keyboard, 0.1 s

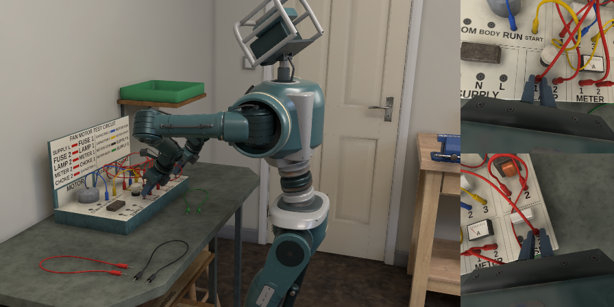R -213 613 1924, -51 83 23, 41 0 91, 11. L -301 617 1674, -52 81 27, 46 0 89, 11. Base. Camera 701, 0 27 96, 100 -1 0

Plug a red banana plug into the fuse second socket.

R> x11 L> f4 x11
